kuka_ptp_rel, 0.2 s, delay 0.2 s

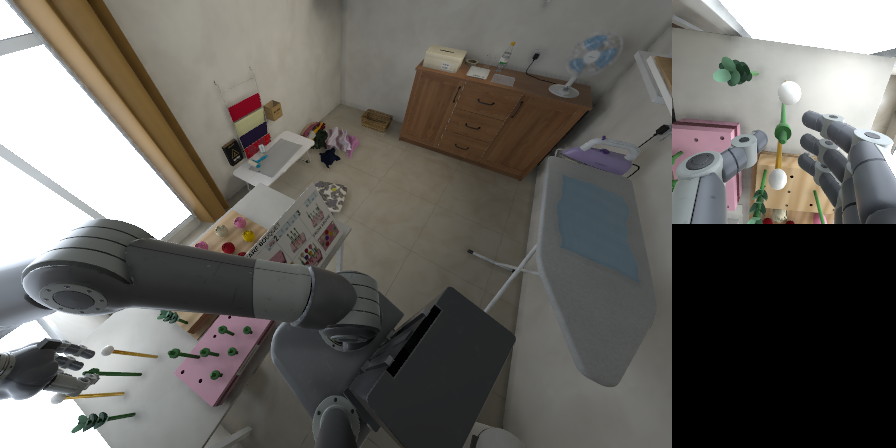R joints -43 54 21 66 -40 75 25, 466 567 999, 0 0 -100, 95 31 0, 40, tips 0 -33 176, 30 30 178, 0 31 178, -30 30 178. Torso joints 837. Base. Camera -9 107 1695, 41 -40 -82, -70 -71 0

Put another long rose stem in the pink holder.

PTP_REL {A1 -0.02, A2 0.60, A3 -0.11, A4 0.17, A5 0.13, A6 -0.95, A7 0.42}
GRIP(21.7)
SET_thumb({thumb_x 0.0, thumb_y -4.4, thumb_z -0.9})
SET_index({index_x 0.0, index_y 5.3, index_z 0.2})
SET_middle({middle_x 0.0, middle_y 4.4, middle_z 0.1})
SET_ring({ring_x 0.0, ring_y 5.3, ring_z 0.1})
